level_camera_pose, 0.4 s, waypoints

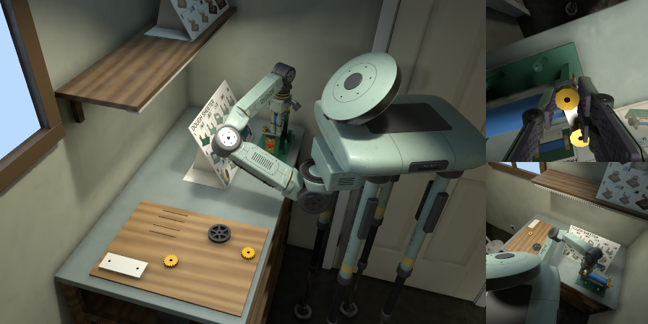R 175 911 1425, 0 100 0, -58 0 -82, 24. Base. Camera 1082, 2 61 79, 100 -3 0
R544728606500600500442500418024 B500500500

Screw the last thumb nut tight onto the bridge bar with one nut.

R543728607499600499423499436015
